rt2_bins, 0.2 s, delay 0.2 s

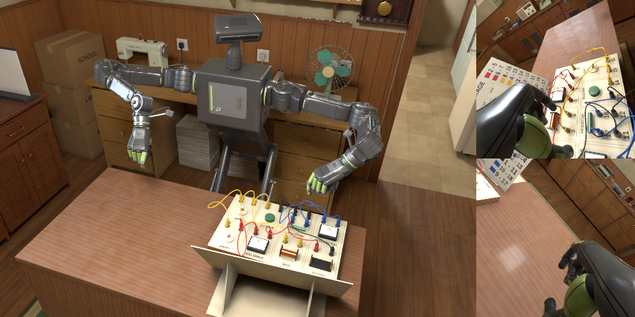R 433 -200 970, 0 0 -100, 96 29 0, 31, tips 16 15 108, 16 79 109, 6 44 74, -10 41 66, -21 39 60. L 420 444 1005, -3 -8 -100, -48 88 -5, 40, tips 15 -9 125, 15 -84 125, 7 -44 75, -10 -40 66, -21 -39 59. Base. Camera 1437 487 1827, -78 -25 -58, -32 95 1

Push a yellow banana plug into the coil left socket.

1 128 128 128 128 128 128 171 128 128 128 128 128 128 128 128 128 128 128 128 128 128 128 128 128 128 128 128 128 149 128 128 128 128 128 128 128 128 128 128 128 128 128 128 128 128 128 128
